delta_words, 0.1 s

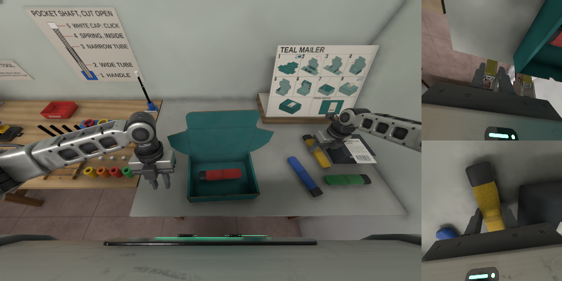R 482 551 335, 0 100 0, 99 0 11, 41. L -157 448 142, 2 94 -34, 100 0 5, 28. Base. Head 0 55. Camera 1325, 0 82 57, 100 0 0

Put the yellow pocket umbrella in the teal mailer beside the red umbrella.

R up 1 tipaway 0 close 7 E499499
